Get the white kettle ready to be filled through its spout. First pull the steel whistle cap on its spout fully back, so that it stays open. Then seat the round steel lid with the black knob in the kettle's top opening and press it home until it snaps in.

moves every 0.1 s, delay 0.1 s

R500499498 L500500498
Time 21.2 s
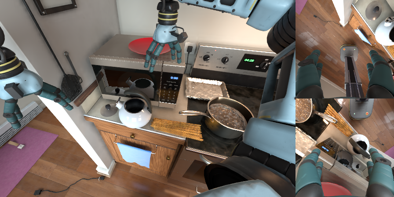C544 R517557361500600500413500452112t519434631i519566631m481566631r481434631e575513312 L423570311500600500587500549112t519566631i519434631m481434631r481566631e394528241

R501499499
R505498499
R512496500501501501500 L500499499
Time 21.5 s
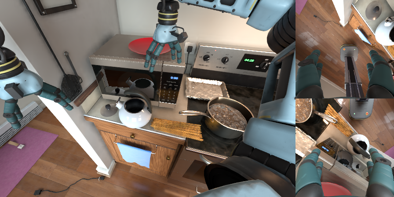C544 R517557361500600500413500452112t519434631i519566631m481566631r481434631e575513312 L423570311500600500587500549112t519566631i519434631m481434631r481566631e394528241

R521493501502502501500e513499492
R531491501502502502500e519499488
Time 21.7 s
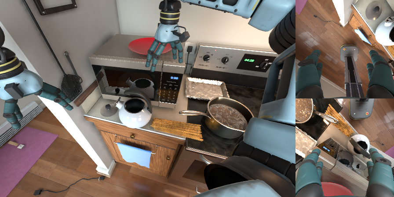C544 R519556361499600500412500452112t519434631i519566631m481566631r481434631e577514312 L423570311500600500587500549112t519566631i519434631m481434631r481566631e394528241

R539490500502503503500e525500484
R546491498501502505500e531504481
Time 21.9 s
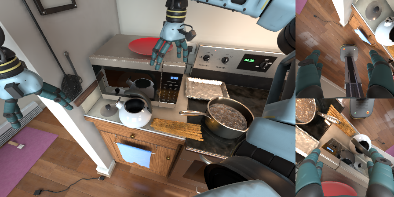C544 R524555362498600502412499453112t519434631i519566631m481566631r481434631e580513310 L423570311500600500587500549112t519566631i519434631m481434631r481566631e394528241

R550494496501502506500e535509478
R552498493500501508500e538514477
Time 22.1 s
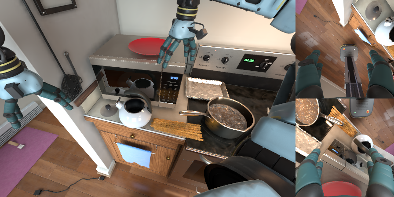C544 R531554362495600502411497454112t519434631i519566631m481566631r481434631e585514307 L423570311500600500587500549112t519566631i519434631m481434631r481566631e394528242

R550504489499499509500e539521477
R545510485497496512500e538528479
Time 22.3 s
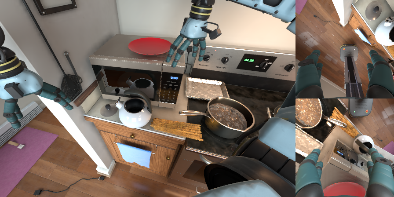C544 R540553361490599503411493455112t519434631i519566631m481566631r481434631e591516303 L423570311500600500587500549112t519566631i519434631m481434631r481566631e394528242

R536517482497492514500e536536482
R523523480496488515500e531541486
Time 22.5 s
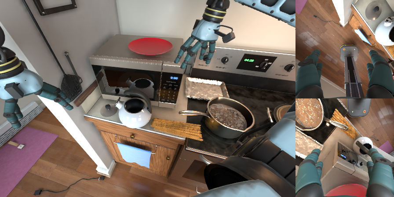C543 R547555359483599501413486453112t519434631i519566631m481566631r481434631e598521299 L423570311500600500587500549112t519566631i519434631m481434631r481566631e394528242

R507527478496483517500e525547493
R490528476497478517500e517550501
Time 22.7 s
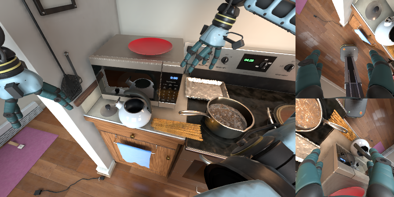C543 R550559356474597498418477448112t519434631i519566631m481566631r481434631e603527296 L423570311500600500587500549112t519566631i519434631m481434631r481566631e393528242

R474526474498473518500e508551510
R459522472500469517500e500548518
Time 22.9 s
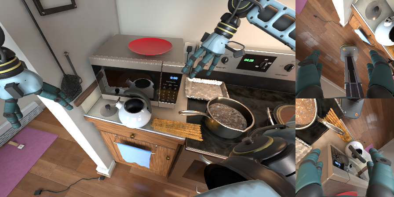C543 R548563352465593493427468439112t519434631i519566631m481566631r481434631e607536296 L423570311500600500587500549112t519566631i519434631m481434631r481566631e393528242

R448516469502465515500e490545525 L499500498
R441509466505462513500e482539531 Le501500501
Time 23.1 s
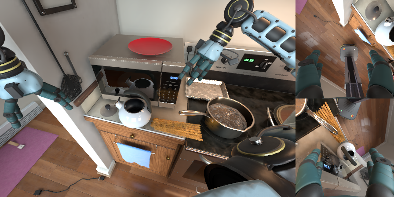C544 R542567348458590487442462428112t519434631i519566631m481566631r481434631e608543297 L423570311500600500587500549112t519566631i519434631m481434631r481566631e393528242

R438503463507460511500e476531536
R439497461509458509500e470519537 Le501499501
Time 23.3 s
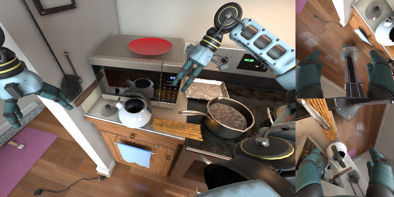C544 R532569343455587480462461416112t519434631i519566631m481566631r481434631e606550301 L423570311500600500587500549112t519566631i519434631m481434631r481566631e393528242

R442493459511459506500e467509537
R448491458512460503500e465498534 Le501500501
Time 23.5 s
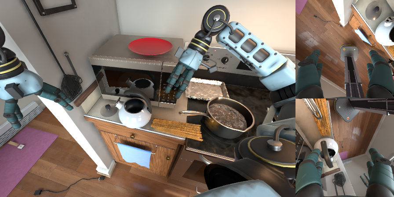C544 R522568337457586474484464408112t519434631i519566631m481566631r481434631e602554307 L423570311500600500587500549112t519566631i519434631m481434631r481566631e393528241

R455491458513463501500e466491530 Le501500501
R463492461514466499500e467485525
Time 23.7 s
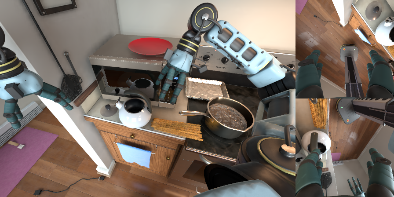C544 R514567330461587471506471405112t519434631i519566631m481566631r481434631e596555313 L423570311500600500587500549112t519566631i519434631m481434631r481566631e394527241

R471494465514471497500e471481520
R478495469513475496500e474480516
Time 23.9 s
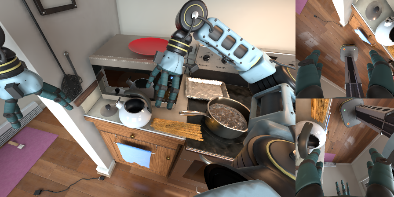C544 R508566324468590471524478405112t519434631i519566631m481566631r481434631e591553317 L423570311500600500587500549112t519566631i519434631m481434631r481566631e394527241

R484497474511479496500e478481512
R489497480509483496500e482484509
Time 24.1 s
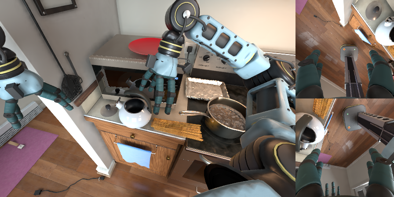C544 R505565320474593474536484408112t519434631i519566631m481566631r481434631e587549320 L423570311500600500587500549112t519566631i519434631m481434631r481566631e394527241

R493498485506488497500e486487506
R496499490504492498500e493491503
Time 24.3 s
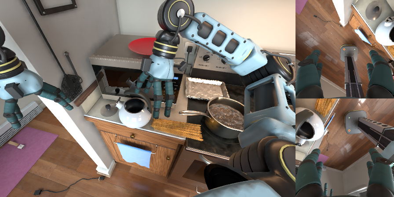C543 R503565317479595476545488411112t519434631i519566631m481566631r481434631e584546322 L423570311500600500587500549112t519566631i519434631m481434631r481566631e394527242

hold
hold
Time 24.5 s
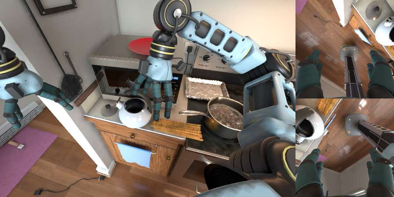C544 R502565315481595477548489413112t519434631i519566631m481566631r481434631e582545323 L423570311500600500587500549112t519566631i519434631m481434631r481566631e394527241

hold
hold
hold
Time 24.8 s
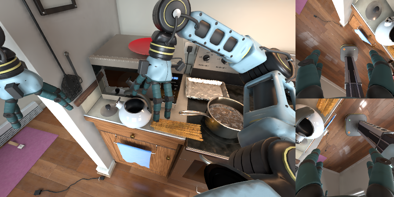C544 R502565315481596477549489413112t519434631i519566631m481566631r481434631e582544323 L423570311500600500587500549112t519566631i519434631m481434631r481566631e394527241

hold
R500499498
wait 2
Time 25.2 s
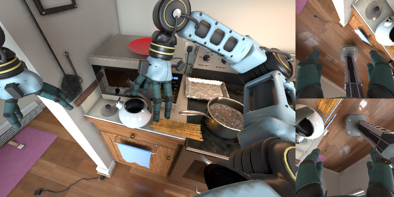C544 R502565315481596477549489413112t519434631i519566631m481566631r481434631e582544323 L423570311500600500587500549112t519566631i519434631m481434631r481566631e394527241

R495501501501499499500t500512500i500488500m500488500r500512500 L500500493
R490504506503498497500 L499500486
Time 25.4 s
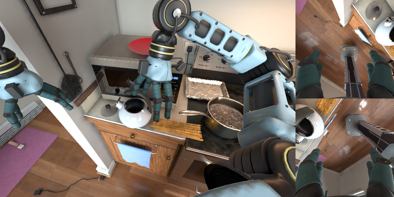C544 R502565315481596477549489413112t519434631i519566631m481566631r481434631e582544323 L423570311500600500587500549112t519566631i519434631m481434631r481566631e394527241

R479510516505495494500t500511500i500489500m500489500r500511500 L498499474
R469515524507493492500t500510499i500490499m500490499r500510499 L496499464
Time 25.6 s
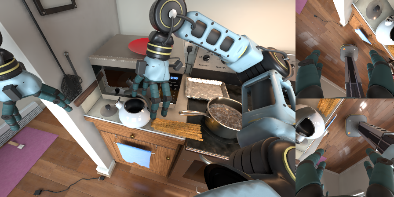C544 R501566316483596478550489414095t519445632i519556632m481556632r481444632e580544323 L423570309500600500587500549112t519566631i519434631m481434631r481566631e393527240

R461520532509491489500t500511500i500490500m500490500r500510500 L496500457
R455523535511490488500t500511500i500489500m500489500r500511500e441491514 L495500454
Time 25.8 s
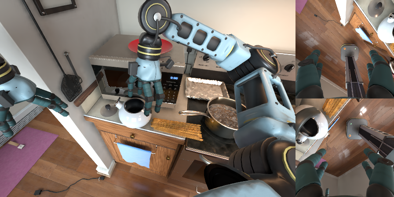C544 R496568321489598481553490416086t519450631i519551631m481551631r481449631e574543326 L422570303500600500587500549112t519566631i519434631m481434631r481566631e390527236

R453525538512489487500t500512500i500489500m500489500r500511500e439481508 L496500453
R453525539513488487500t500512500i500489500m500489500r500511500e437479503 L496499452
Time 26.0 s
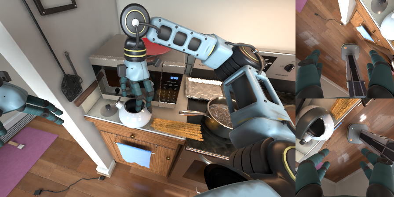C544 R489572327497599485557490419073t519457631i519545631m481545631r481455631e566543329 L422570296500600500587500549112t519566631i519434631m481434631r481566631e388528231

R454525540513488487500t500511500i500489500m500489500r500511500e436482498 L497499453
R454525540514489488500t500505500i500490500m500490500r500510500e432491495 L497499454
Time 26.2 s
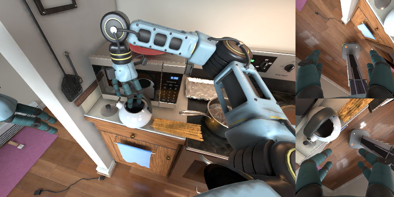C544 R482576334505599491562490422059t519464631i519539631m481539631r481461631e556539330 L421570289500600501587500549112t519566631i519434631m481434631r481566631e385529224

R454525540514489488500t500504500i500495500m500495500r500505500 L498500462
R454525540513489488500t500501500i500499500m500499500r500501500 L499500471
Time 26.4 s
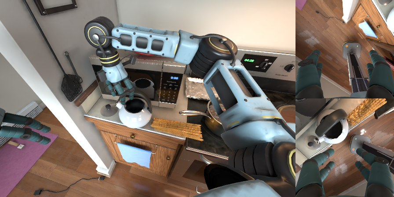C543 R474580341513599498566490425050t519468631i519534631m481534631r481466631e545537330 L420570282500600501587500549112t519566631i519434631m481434631r481566631e383530218

R456524539512489488500t500506499i500493499m500493499r500507499 L500500483
R459523536512489489500t500501500i500499500m500499500r500501500
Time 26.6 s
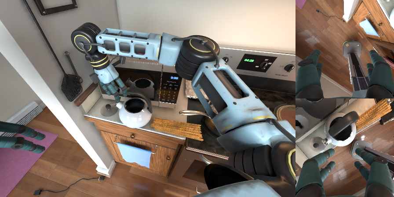C543 R467584348520598505570490429048t519469631i519533631m481533631r481467631e534537328 L420570278500600500587500549112t519566631i519434631m481434631r481566631e382531214

R469517528510491491500t500505499i500493499m500493499r500507499
R479512519508493494500t500498500i500501500m500501500r500499500
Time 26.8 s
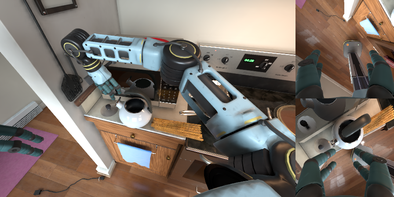C543 R461588354526596512573489433043t519471631i519530631m481530631r481470631e522539324 L420570276500600500587500549112t519566631i519434631m481434631r481566631e382532213

R489506510
Ri500502500m500502500r500498500
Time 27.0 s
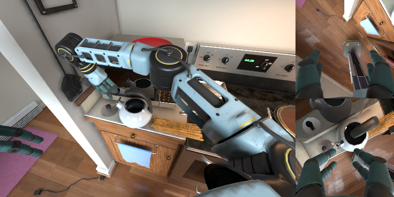C543 R458590357529594516575488435041t519471631i519529631m481529631r481471631e515540320 L420570276500600500587500549112t519566631i519434631m481434631r481566631e382532212

hold
L502499499
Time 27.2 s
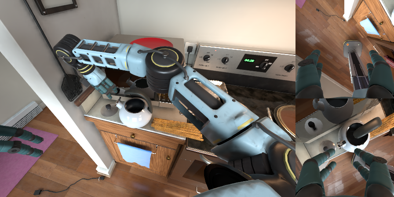C543 R457590358529594518575489435044t519470631i519530631m481530631r481470631e512541319 L420570276500600500587500549112t519566631i519434631m481434631r481566631e382532213

hold
hold
hold
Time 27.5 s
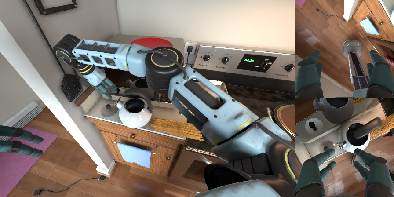C543 R456590358529594518576489435045t519470631i519530631m481530631r481470631e512541319 L420570276500600500587500549112t519566631i519434631m481434631r481566631e382532212

R502499500
R503499500 L503498499
R504500500
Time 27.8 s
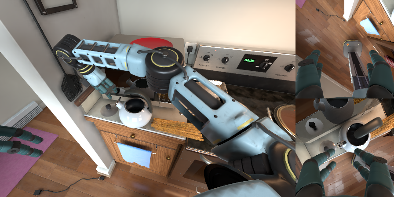C543 R456590358529594518576489435045t519470631i519530631m481530631r481470631e512541319 L420570276500600500587500549112t519566631i519434631m481434631r481566631e382532212

hold
R503500500
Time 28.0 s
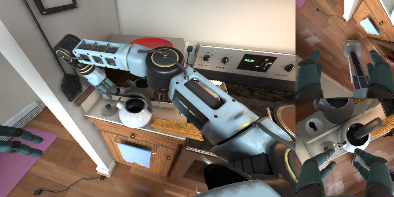C543 R457590358529594518576489435045t519470631i519530631m481530631r481470631e512541319 L420569276500600500587500549112t519566631i519434631m481434631r481566631e382532212

hold
hold
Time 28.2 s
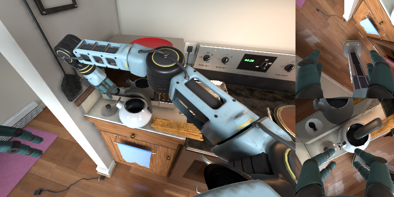C543 R457590358529594518576489435045t519470631i519530631m481530631r481470631e513541319 L420569276500600500587500549112t519566631i519434631m481434631r481566631e382531212

hold
R505504498
R510510498
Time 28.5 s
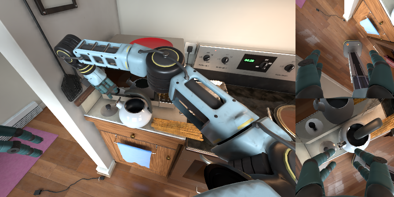C543 R457590358529594518576489435045t519470631i519530631m481530631r481470631e513541319 L420569276500600500587500549112t519566631i519434631m481434631r481566631e382531212

R517520497500501500500
R523527497
